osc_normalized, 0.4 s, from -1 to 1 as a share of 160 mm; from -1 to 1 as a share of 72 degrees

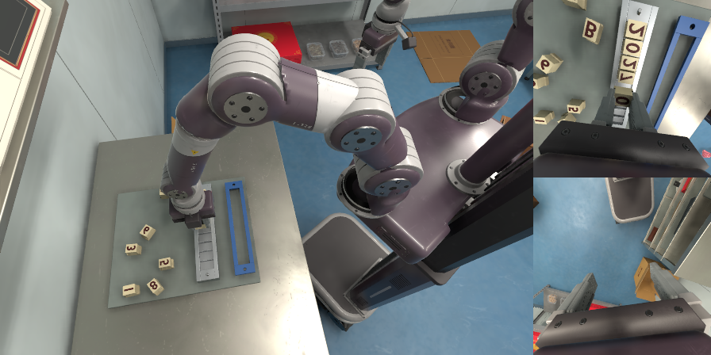R 322 -136 229, 0 0 -100, 0 100 0, 94. L 299 488 85, 0 0 -100, -51 -86 0, 27. Base. Camera -24 551 806, 38 -34 -86, -64 -76 1

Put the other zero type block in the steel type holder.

[0.001, 0.002, 0.000, 0.000, 0.000, 0.000, -1.00, -0.002, -0.007, -0.030, 0.000, 0.000, 0.000, 1.00, 0.000, 0.000, 0.000]
